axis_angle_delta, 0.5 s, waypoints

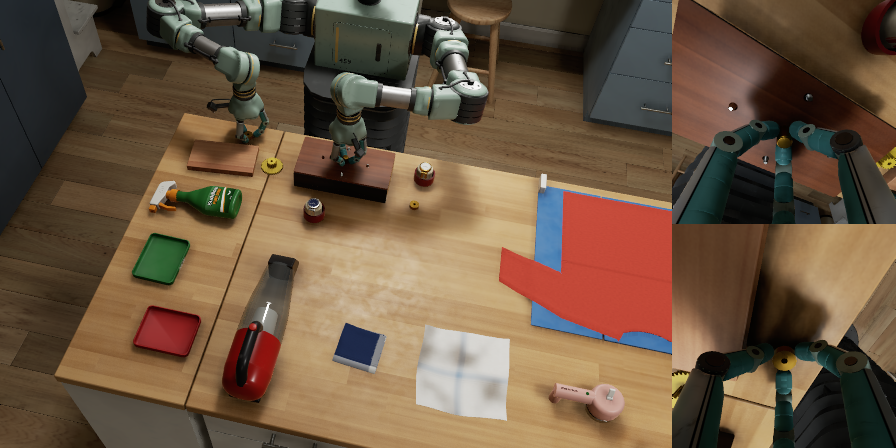R 373 -261 17, 0 0 -100, -99 13 0, 25, tips 0 -21 146, 19 11 146, -17 10 146. L 451 32 79, 0 0 -100, 87 -49 0, 13, tips 0 15 147, 12 -7 148, -13 -8 148. Base. Camera 1658 226 1439, -59 -10 -80, -22 98 3

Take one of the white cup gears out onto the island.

right position: 1.5 4.5 6.6; rotation: 0.01 0.00 -1.00 22.3; gripper: 3.2; thumb: 0.0 -0.4 0.0; index: 0.2 0.1 0.0; middle: -0.4 0.3 0.0
left position: 0.8 0.8 2.1; rotation: -0.10 -0.15 -0.98 0.5; gripper: 0.8; thumb: 0.0 -2.3 -1.2; index: -2.5 1.5 -1.9; middle: 2.6 1.6 -2.0
base: 0.0 -0.1 0.0
